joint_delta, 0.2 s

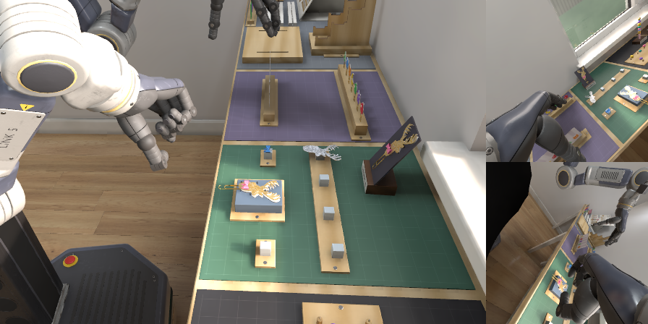R joints 49 18 -22 118 55 -115 -81, 388 -238 154, 34 -5 -94, 15 99 0, 17, tips 17 24 106, 17 70 107, 7 43 74, -10 40 66, -21 39 60. L joints -1 33 -14 107 18 -94 5, 511 52 208, 7 -17 -98, -92 36 -13, 96, tips 15 12 123, 21 -106 124, 4 -106 125, -13 -107 122, -28 -104 102. Torso joints 620. Camera 457 -671 475, 5 78 -63, 100 -9 -3

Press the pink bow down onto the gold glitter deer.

done
